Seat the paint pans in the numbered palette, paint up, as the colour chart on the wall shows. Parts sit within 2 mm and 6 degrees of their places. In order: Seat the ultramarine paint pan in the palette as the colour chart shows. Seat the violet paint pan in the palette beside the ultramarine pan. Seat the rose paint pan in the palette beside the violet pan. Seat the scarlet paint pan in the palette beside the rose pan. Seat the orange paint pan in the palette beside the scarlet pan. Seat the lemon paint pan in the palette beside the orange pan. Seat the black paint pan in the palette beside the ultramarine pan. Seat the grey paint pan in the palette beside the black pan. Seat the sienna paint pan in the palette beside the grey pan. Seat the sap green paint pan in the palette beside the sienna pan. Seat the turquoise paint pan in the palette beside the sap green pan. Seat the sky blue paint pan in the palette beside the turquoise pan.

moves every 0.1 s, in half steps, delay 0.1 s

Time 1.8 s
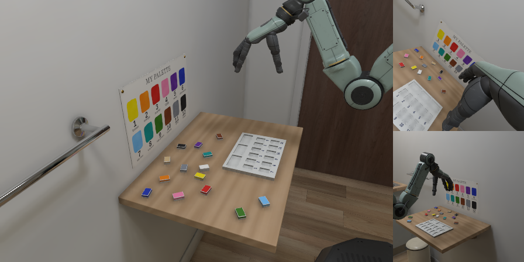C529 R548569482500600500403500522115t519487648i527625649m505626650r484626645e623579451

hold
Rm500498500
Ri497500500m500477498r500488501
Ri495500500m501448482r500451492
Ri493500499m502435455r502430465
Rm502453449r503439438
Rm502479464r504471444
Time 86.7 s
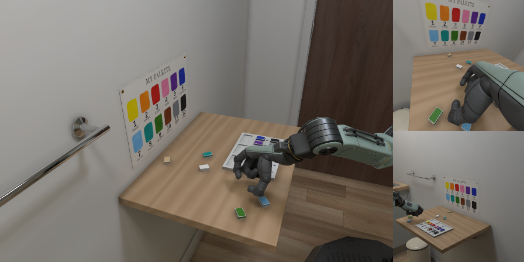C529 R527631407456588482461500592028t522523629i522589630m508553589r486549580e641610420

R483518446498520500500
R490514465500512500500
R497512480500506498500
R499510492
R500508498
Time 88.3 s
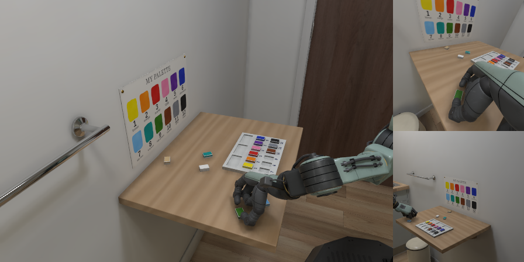C529 R523639390454588492483500599021t522528629i523584630m508553589r486549580e630607410

Rt500502500i500495500
Rt500503500i500495500
Rt500503500i501495500
Rt500499500i500499500
Rt500501499i500498499m500500499r500500499
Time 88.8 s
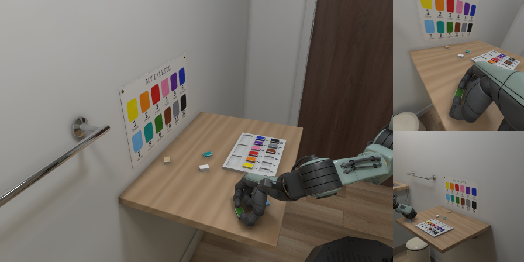C529 R523641390454588492483500599014t522532629i523578631m508553589r486549580e630607410

Rt501504498i501496498m500500496r500500496
Rt501506497i501495497
Rt500505498m500500496r500500496
Rt500506498i501492497m500500496r500500497
R500494500m500500496r500500497
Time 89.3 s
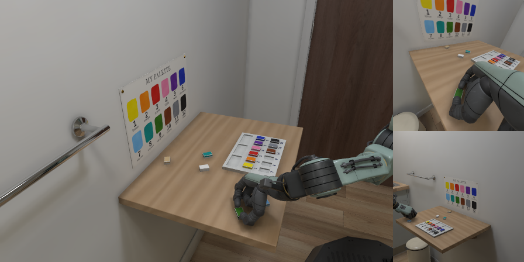C529 R523641390454588492483500599014t523533629i523578631m508553585r487549576e630607410

R500486502m500500496r500501497
R502478514500494500500
R507474531500486500500m500500496r500501497
R515472554500478500500
R522474574500470500500m500500497r500501497
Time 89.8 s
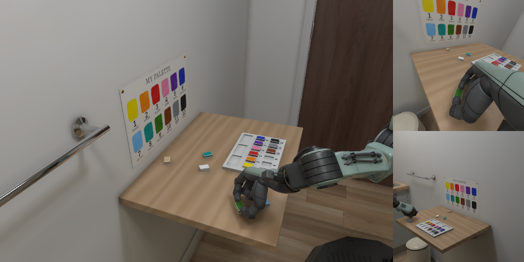C529 R523636393455588490478500597014t523532630i523577631m508553580r486550571e632608413

R527480585498464500500m500501498
R530486586498464502500
R533490582500466502500t499506497m500501499r500501499
R534496574502468502500
R533500568502470502500
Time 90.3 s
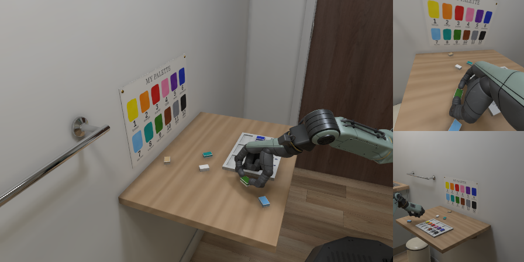C529 R531631415461588475448501585014t523532630i523577631m508554576r486551568e652611425

R534500563500474500500
R536500561500476500500
R536502559502476502500
R533500558502476502500
R535500555500476500500
